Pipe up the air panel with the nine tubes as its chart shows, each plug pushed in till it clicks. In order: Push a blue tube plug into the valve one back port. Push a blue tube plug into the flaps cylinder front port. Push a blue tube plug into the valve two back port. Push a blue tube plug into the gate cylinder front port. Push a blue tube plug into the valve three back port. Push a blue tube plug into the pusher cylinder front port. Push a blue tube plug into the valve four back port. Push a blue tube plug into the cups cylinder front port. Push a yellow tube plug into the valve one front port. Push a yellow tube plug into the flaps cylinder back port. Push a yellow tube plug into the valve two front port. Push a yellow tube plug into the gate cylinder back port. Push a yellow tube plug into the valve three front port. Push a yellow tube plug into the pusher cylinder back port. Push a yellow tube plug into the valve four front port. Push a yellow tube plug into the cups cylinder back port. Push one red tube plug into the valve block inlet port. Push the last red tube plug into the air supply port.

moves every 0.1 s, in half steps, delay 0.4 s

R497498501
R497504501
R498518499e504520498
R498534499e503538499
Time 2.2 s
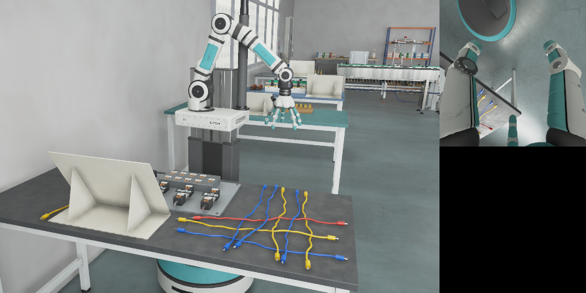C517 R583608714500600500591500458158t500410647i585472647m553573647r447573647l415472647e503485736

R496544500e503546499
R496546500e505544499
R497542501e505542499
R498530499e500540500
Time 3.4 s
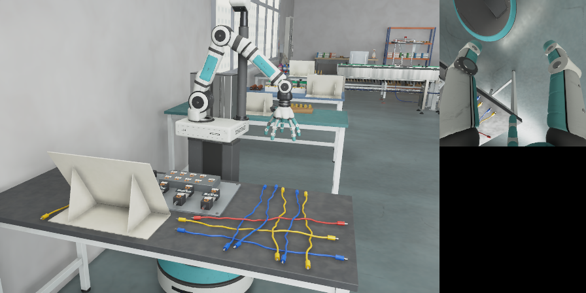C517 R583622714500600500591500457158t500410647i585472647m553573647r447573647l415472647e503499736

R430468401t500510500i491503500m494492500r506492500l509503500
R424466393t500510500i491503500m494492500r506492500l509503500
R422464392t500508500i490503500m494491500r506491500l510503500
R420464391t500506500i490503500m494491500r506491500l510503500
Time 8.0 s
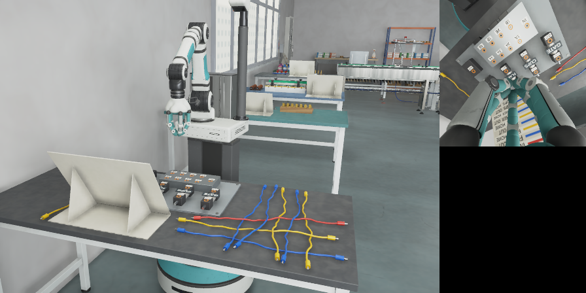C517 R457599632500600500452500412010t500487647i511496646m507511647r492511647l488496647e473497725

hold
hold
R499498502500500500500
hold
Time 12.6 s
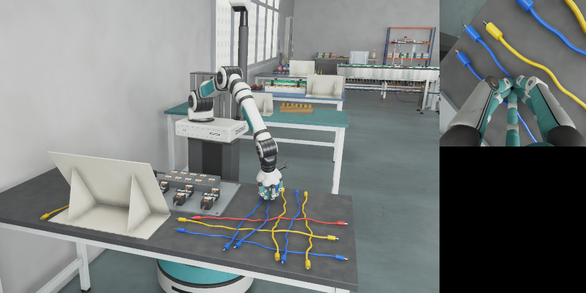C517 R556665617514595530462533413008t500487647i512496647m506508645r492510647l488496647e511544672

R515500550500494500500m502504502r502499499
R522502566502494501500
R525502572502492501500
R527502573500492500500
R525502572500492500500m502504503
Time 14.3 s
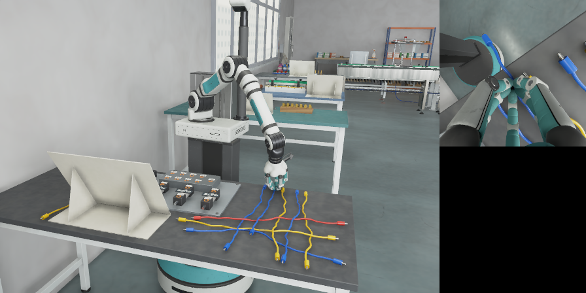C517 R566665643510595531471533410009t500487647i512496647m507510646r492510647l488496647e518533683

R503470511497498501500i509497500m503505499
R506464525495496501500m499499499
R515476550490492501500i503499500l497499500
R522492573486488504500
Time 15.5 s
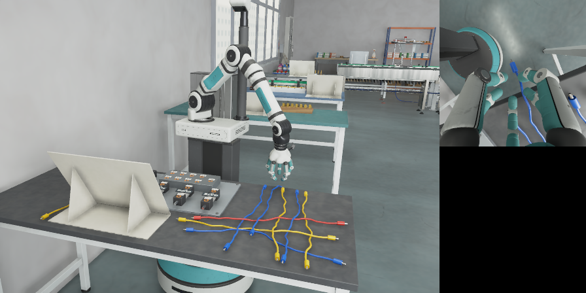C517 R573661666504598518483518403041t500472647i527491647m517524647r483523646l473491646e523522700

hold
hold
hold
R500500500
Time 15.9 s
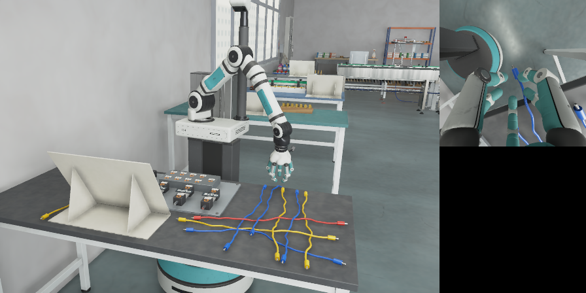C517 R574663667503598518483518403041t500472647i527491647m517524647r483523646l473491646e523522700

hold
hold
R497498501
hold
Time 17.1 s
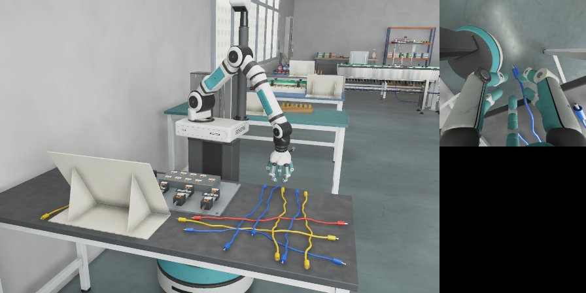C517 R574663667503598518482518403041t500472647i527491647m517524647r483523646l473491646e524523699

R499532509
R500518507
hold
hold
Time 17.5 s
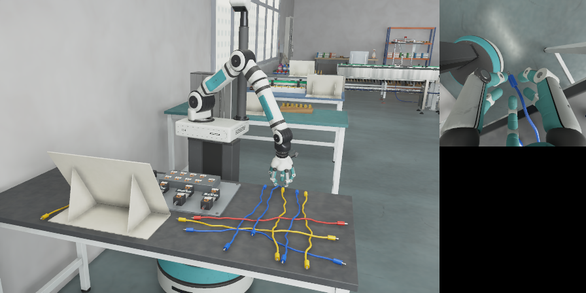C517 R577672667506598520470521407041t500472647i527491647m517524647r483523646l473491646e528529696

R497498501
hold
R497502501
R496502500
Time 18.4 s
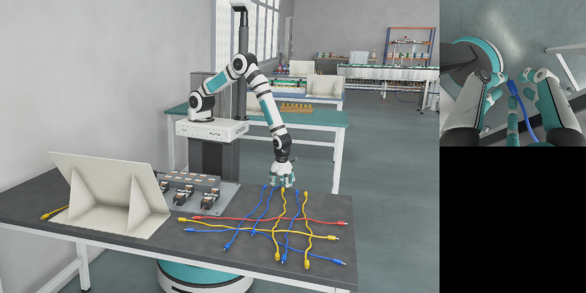C517 R576676668506598520470521407041t500472647i527491647m517524647r483523646l473491646e529531695

Rt500506500i495501500m497496500r503496500l504501500
Rm497496500
Rt500506500i495502500m497496500r503496500l504501500
Rt500506500i495502500m497496500r503496500l505501500
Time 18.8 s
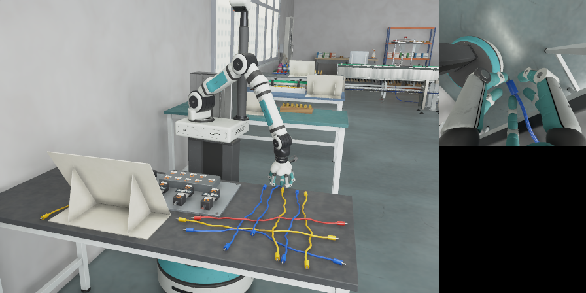C517 R577676668506598520470521407041t500472647i527491647m517523647r483523646l473491646e529531695

Rt500506500i495502500m497496500r503496500l505501500
Rt500506500i495502500m497496500r503496500l505502500
Rt500506500i495502500m496495500r503496500l505502500
Rt500506500i495502500m496495500r501499500l505502500
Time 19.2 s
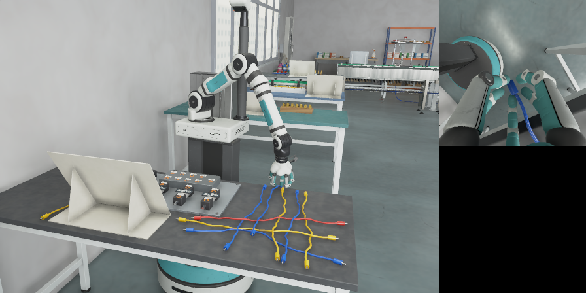C517 R577676668506598520470521407028t500480647i522493647m514519647r487518647l477493647e529531695

Rt500501499i495502500m499500499l505502500
Rt500499499i494502500l505502500
Ri494502500l505502500
Ri494502499l506502499
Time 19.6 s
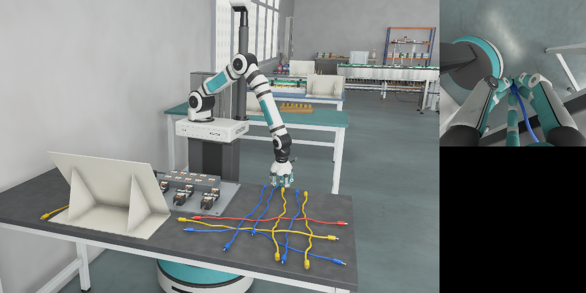C517 R577676668506598520470521407019t500486648i517495647m512515648r488516647l482494647e529531695

Rt500501500i497501499m499499500r502498499l502500500
Rt500510495i485505490m491488493r510487492l514504491
Rt500519488i474508479m484478483r517477482l525508480
Rt500523483i466511470m480472474r522471473l533510471
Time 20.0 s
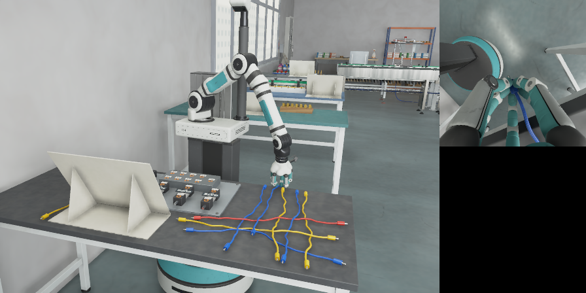C517 R577676668506598520470521407021t500485647i512496648m511516647r488516648l487496648e529531695

Rt500520486m480474476r521473475
Rl531510474
Rt500518487i468510472m480476477r521475476
Rr522475476
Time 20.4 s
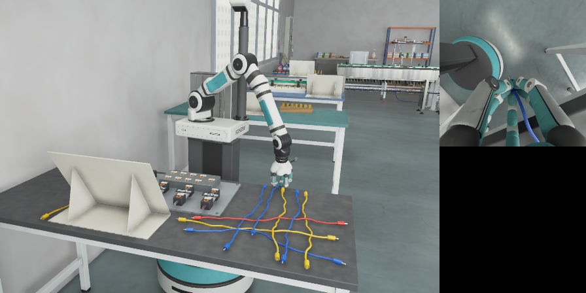C517 R577676668506598520470521407012t500491644i510497646m510512645r489513646l489497646e529531695

hold
hold
hold
hold
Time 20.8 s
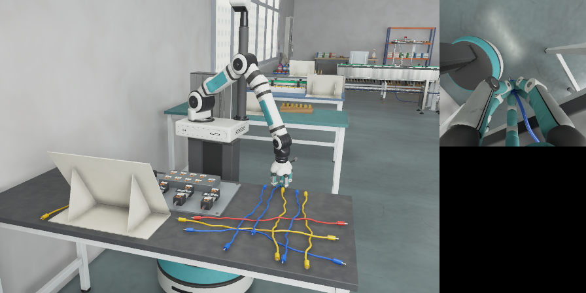C517 R577676668506598520470521407011t500491644i510497646m510512645r489512646l490497646e529531695

hold
hold
Ri467509472m479477478r523476476
hold
hold
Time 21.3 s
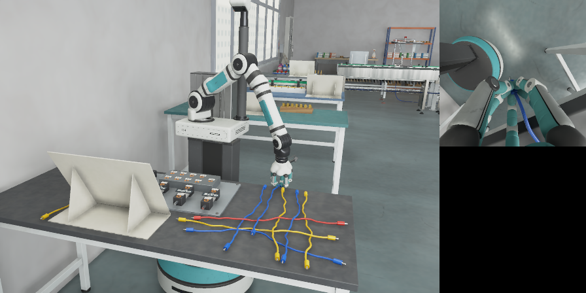C517 R577676668506598520470521407011t500491644i510497646m510512645r489512646l490497646e529531695

R499466502
R497432501
R497402498
R497386494499500502500
R492382479496500502500
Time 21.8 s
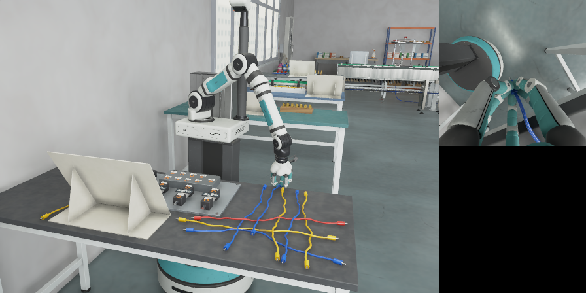C517 R576673668506598520470521407012t500491644i510497646m510512645r489513646l490497646e528529696

R485386461494502503500
R479392444491502504500
R476396435491502504500
R474396429491502504500m478478477r524477476l531509474
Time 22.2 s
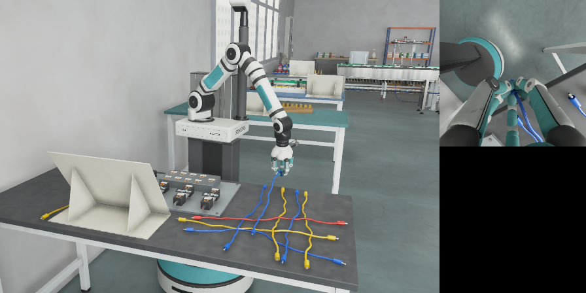C517 R576653667506598519470520407012t500491644i510497646m510512645r489513646l490497646e521519702

R473396427488502505500
R473396427488502505500
R473398427490500506500
R472398426491500504500
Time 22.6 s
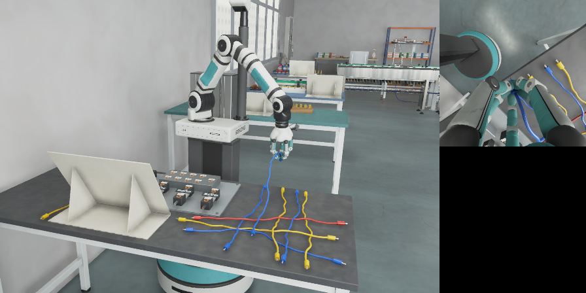C517 R571627652504599511468512406012t500491644i510497646m510512645r489513646l490497646e509509708

R471400423492502502500
R469402422
R469404422495500501500
R470404420489500498500i467508471
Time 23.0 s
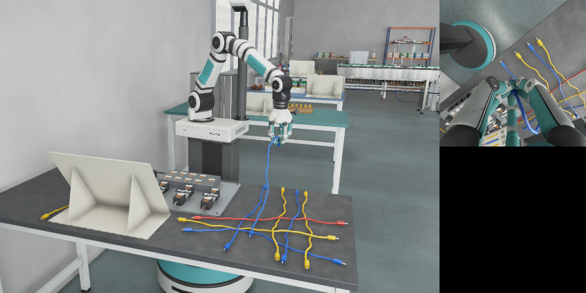C517 R565607637501600504468504406012t500491644i510497646m510512645r489513646l490497646e505507708

R470404420483500493500
R467404421480500491500
R467404421477500489500r525478476
R470402425473498487500m478479478
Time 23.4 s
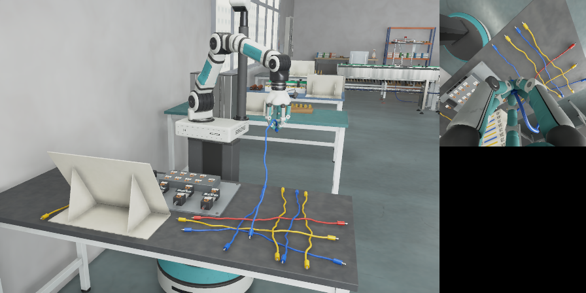C517 R558583616502600498467499406011t500492643i509498646m510512645r489513646l490497646e502508703

R476402442474496489500i467507472
R500422512483486497500
R528452588495476504500
R543476632502472508500
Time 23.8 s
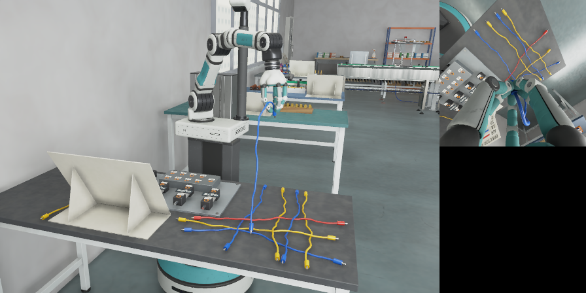C517 R552562598511598482467486407011t500492643i509498646m510512645r489513646l490497646e498509700

R548494644506470510500l531508474
R550502645507470508500i468510473m481475477r520474476l531510474
R547504646507472508500
R546502647504472509500
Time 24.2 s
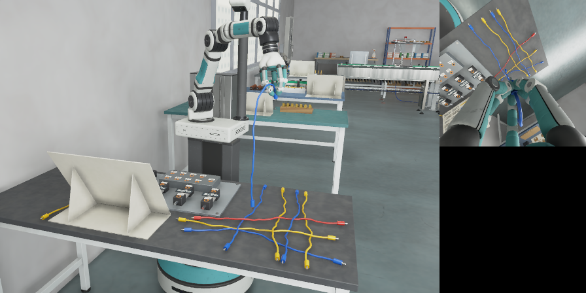C517 R556550611513597478481480404011t500492643i509498646m510512645r489513646l490497646e495503711

R548502648502472508500t500518487
R549502647500472507500
R548504644499472506500
R547504638498472503500
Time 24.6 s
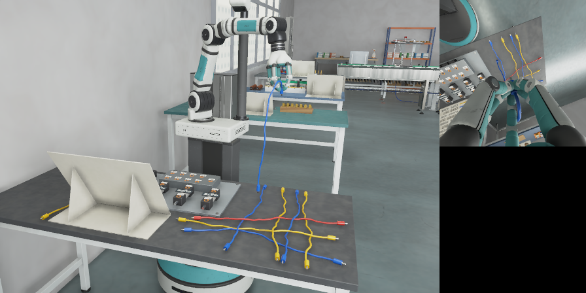C517 R567551642510598483504483402011t500492643i509498646m510511645r488512646l490497646e491497728

R541502628498474503500
R531500601498480503500
R521500570499486502500
R511502537
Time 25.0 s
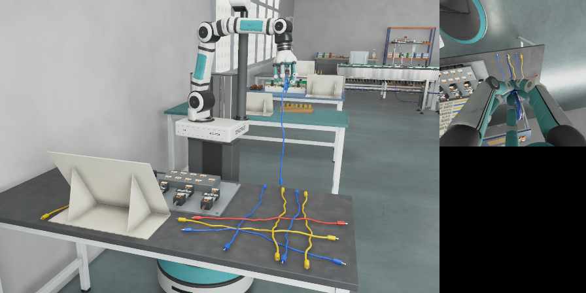C517 R578552674509598483526481405010t500492643i509498646m510511645r488512646l490497646e485495738

hold
hold
hold
hold
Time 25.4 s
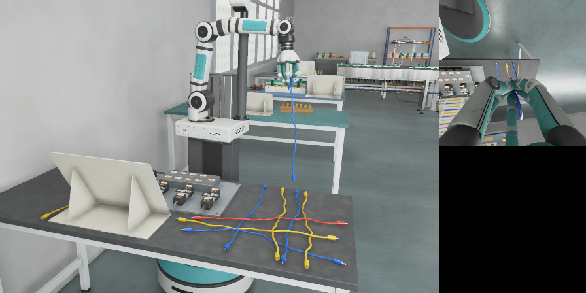C517 R583552690509598482536480409010t500492643i509498646m510511645r488512646l490497646e483495740

hold
hold
R496498500
hold
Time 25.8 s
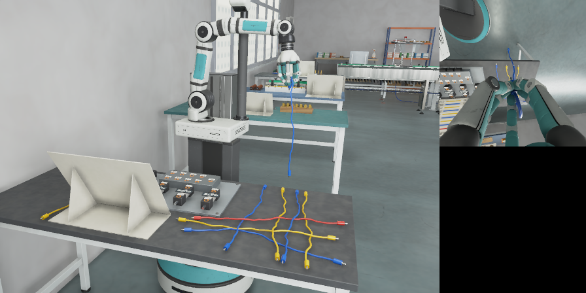C517 R583552690510598483536481409010t500492643i509498646m510511645r488512646l490497646e483495740

hold
hold
hold
hold
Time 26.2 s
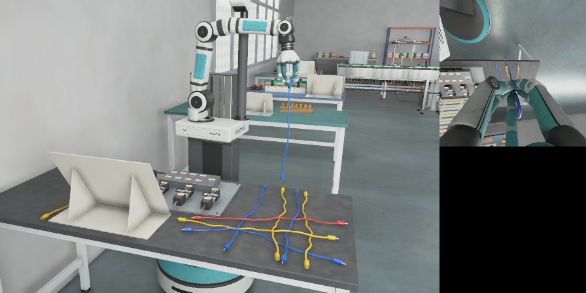C517 R583552690510598483536481409010t500492643i509498646m510511645r488512646l490497646e483495740

hold
hold
hold
hold
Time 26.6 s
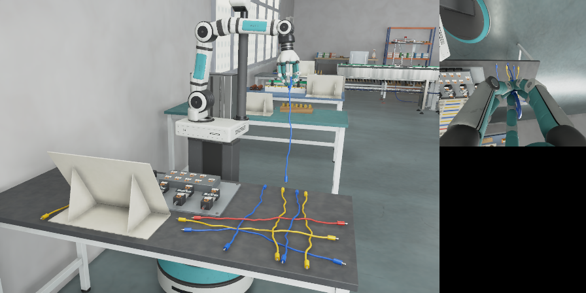C517 R583552690510598483536481409010t500492643i509498646m510511645r488512646l490497646e483495740

hold
hold
hold
hold
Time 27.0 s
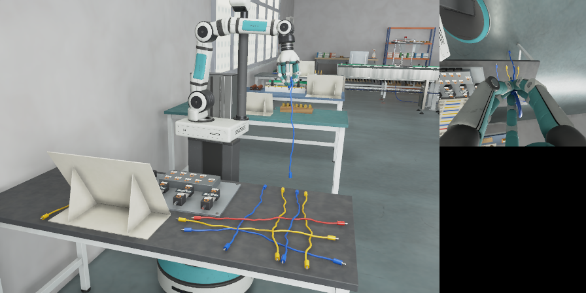C517 R583552690510598483536481409010t500492643i509498646m510511645r488512646l490497646e483495740

hold
hold
hold
hold
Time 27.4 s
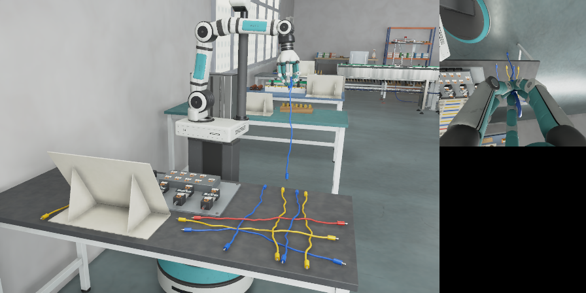C517 R583552690510598483536481409010t500492643i509498646m510511645r488512646l490497646e483495740

hold
hold
hold
hold
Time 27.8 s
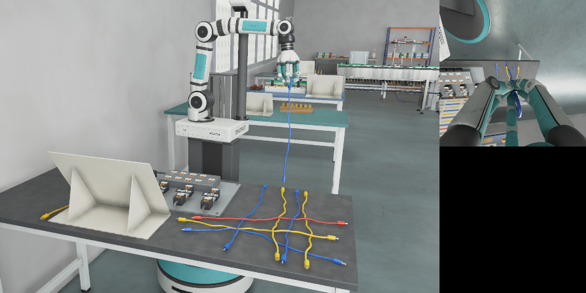C517 R583552690510598483536481409010t500492643i509498646m510511645r488512646l490497646e483495740

hold
hold
hold
B499500500
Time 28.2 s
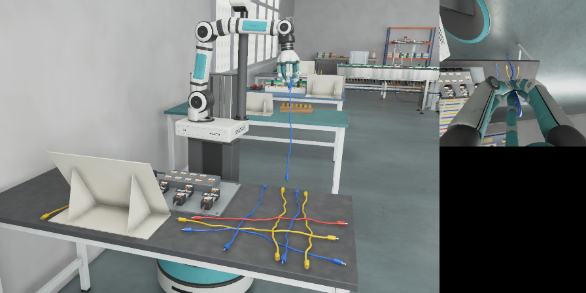C517 R583552690510598483536481409010t500492643i509498646m510511645r488512646l490497646e483495740

B494500500
B484499500
B473499500
B463499501
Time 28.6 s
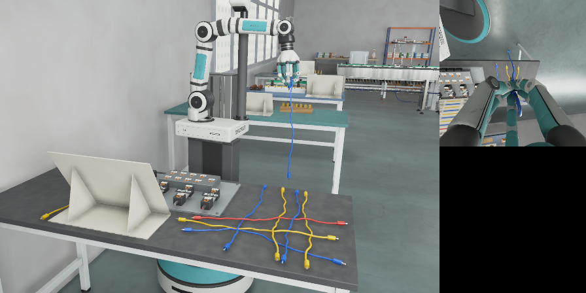C517 R583552690510598483536481409010t500492643i509498646m510511645r488512646l490497646e483495740

B454498501
B446498500
B441498500
B437498501
